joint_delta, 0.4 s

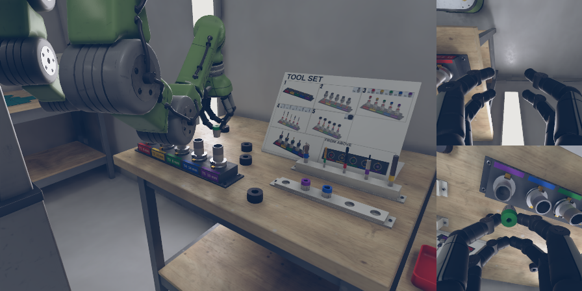R joints -24 -14 55 84 108 161 21, 450 -39 160, 13 4 -99, -36 93 -1, 17, tips 19 -16 146, 18 17 146, -18 6 142, -18 -6 142. L joints 47 -20 62 82 113 163 -27, 360 457 160, 14 0 -99, 0 100 0, 42, tips 18 29 146, 18 -29 146, -18 -29 147, -18 29 147. Torso joints 743. Base. Camera -162 -595 425, 68 63 -38, 66 -75 -4

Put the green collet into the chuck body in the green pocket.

R363608452443458525609485t500514495i500480492m500493497r500506496 L501500500500500500499501t500500500i500500500m500500500r500500500 B500500500
